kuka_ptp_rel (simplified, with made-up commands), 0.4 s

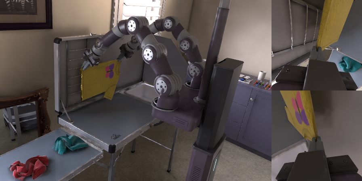R joints 0 34 7 86 -2 15 -87, 655 -191 1120, 61 -1 -79, 79 -1 61, 4. L joints -5 39 -3 92 -14 15 -72, 655 150 1122, 62 1 -78, -78 0 -62, 4. Torso joints 780. Base. Camera -388 1158 1580, 50 -78 -37, -81 -58 11

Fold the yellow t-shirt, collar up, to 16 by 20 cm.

R: PTP_REL {A1 0.29, A2 -0.14, A3 -0.30, A4 -0.40, A5 2.24, A6 -0.23, A7 -2.38}
R: GRIP(0.7)
L: PTP_REL {A1 0.05, A2 -0.39, A3 -0.20, A4 -0.18, A5 0.01, A6 -0.07, A7 0.08}
L: GRIP(6.5)
